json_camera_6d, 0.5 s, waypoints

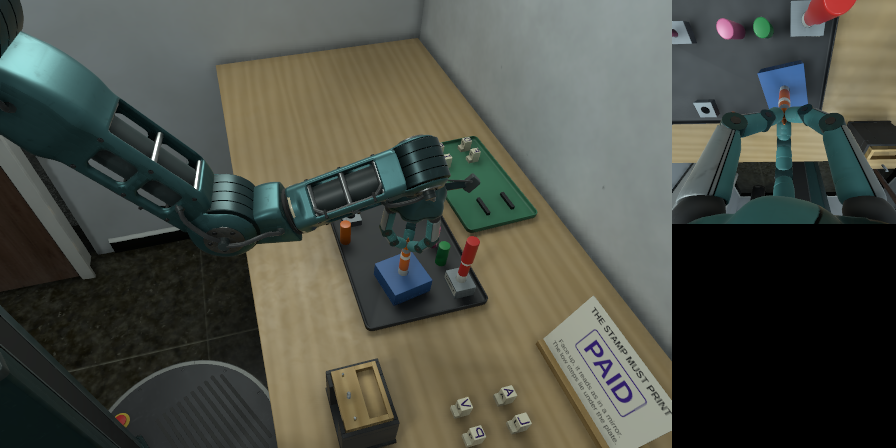R 125 29 811, -1 67 75, -29 71 -64, 3, tips 0 -10 151, 9 5 151, -8 5 151. Base. Camera 757, -1 -67 -75
{"arm": {"position": [0.125, 0.029, 0.811], "rotation": [0.956, 0.227, -0.188, -0.294, 0.711, -0.639], "gripper": 0.003, "thumb": [0.000, -0.010, 0.151], "index": [0.009, 0.005, 0.151], "middle": [-0.008, 0.005, 0.151]}, "base": [0.000, 0.000, 0.000]}

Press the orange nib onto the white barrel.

{"arm": {"position": [0.125, 0.026, 0.807], "rotation": [0.956, 0.224, -0.191, -0.294, 0.708, -0.642], "gripper": 0.016, "thumb": [0.000, 0.010, 0.139], "index": [-0.016, -0.011, 0.132], "middle": [0.018, -0.011, 0.131]}, "base": [0.000, 0.000, 0.000]}
